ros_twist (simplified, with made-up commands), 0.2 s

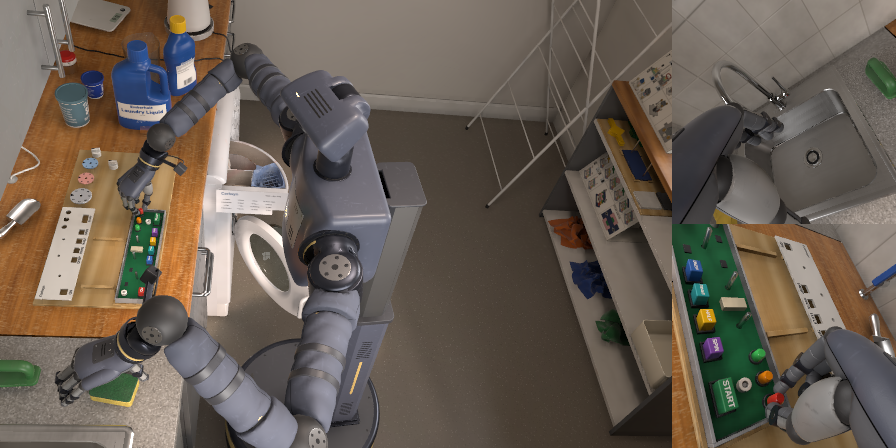R 482 -299 49, -2 -1 -100, 79 61 -2, 2, tips 15 34 124, 16 58 126, 6 44 72, -10 41 64, -22 39 58. L 488 387 403, 0 0 -100, -100 0 0, 96, tips 15 12 123, 21 -106 124, 4 -106 125, -13 -107 122, -28 -104 102. Base. Camera 323 920 1431, -21 -62 -76, -98 17 13

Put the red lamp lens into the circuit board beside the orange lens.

right_twist: {linear: {x: 0.000, y: 0.000, z: 0.000}, angular: {x: 0.00, y: 0.00, z: 0.00}}
right_gripper: {position: 0.000}
right_thumb: {thumb_x: 0.000, thumb_y: 0.000, thumb_z: 0.000}
right_index: {index_x: 0.000, index_y: 0.000, index_z: 0.000}
right_middle: {middle_x: 0.000, middle_y: 0.000, middle_z: 0.000}
right_ring: {ring_x: 0.000, ring_y: 0.000, ring_z: 0.000}
right_little: {little_x: 0.000, little_y: 0.000, little_z: 0.000}
left_twist: {linear: {x: 0.000, y: 0.000, z: 0.000}, angular: {x: 0.00, y: 0.00, z: 0.00}}
left_gripper: {position: 0.096}
left_thumb: {thumb_x: 0.000, thumb_y: 0.000, thumb_z: 0.000}
left_index: {index_x: 0.000, index_y: 0.000, index_z: 0.000}
left_middle: {middle_x: 0.000, middle_y: 0.000, middle_z: 0.000}
left_ring: {ring_x: 0.000, ring_y: 0.000, ring_z: 0.000}
left_little: {little_x: 0.000, little_y: 0.000, little_z: 0.000}
cmd_vel: {linear: {x: 0.000, y: 0.000}, angular: {z: 0.00}}
